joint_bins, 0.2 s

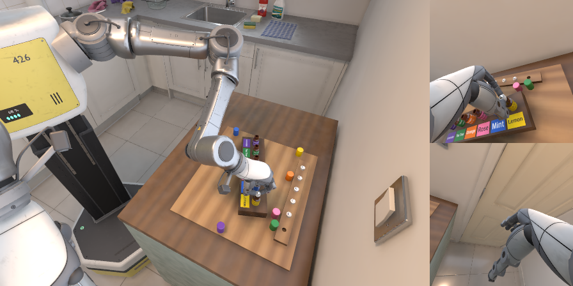R joints 81 37 -47 92 -126 98 -120, 660 -27 327, 0 0 -100, 100 0 0, 104, tips 9 -10 133, 25 112 135, 7 113 135, -11 113 131. L joints 65 67 -88 110 39 -86 125, 655 397 93, 6 8 -100, -56 -82 -9, 2, tips 18 -38 120, 19 -64 123, 7 -49 67, -11 -47 61. Torso joints 810. Base. Camera 843 67 699, -52 44 -73, 64 77 0

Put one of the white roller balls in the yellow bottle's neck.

128 128 128 128 128 128 128 255 128 128 128 128 128 128 128 128 128 128 128 128 129 129 129 129 128 127 128 0 127 142 133 126 114 135 128 128 128 128 128 128 128 128 128 128
